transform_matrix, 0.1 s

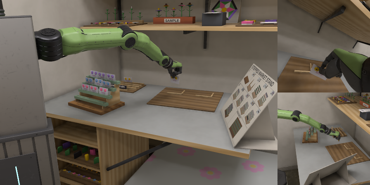R 343 -872 158, 29 -25 -92, 27 -90 33, 0, tips 21 45 123, 21 57 126, 6 34 78, -10 33 67. Base. Camera -1046 -103 559, 89 -34 -30, -37 -93 -3
matrix: 0.918 0.268 0.293 0.343 0.345 -0.904 -0.252 -0.872 0.198 0.332 -0.922 0.158; gripper: 0.000; thumb: 0.021 0.045 0.123; index: 0.021 0.057 0.126; middle: 0.006 0.034 0.078; ring: -0.010 0.033 0.067
base: 0.000 0.000 0.000

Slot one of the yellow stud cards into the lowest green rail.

matrix: 0.914 0.270 0.302 0.348 0.349 -0.904 -0.248 -0.871 0.206 0.332 -0.920 0.161; thumb: 0.022 0.050 0.121; index: 0.021 0.051 0.124
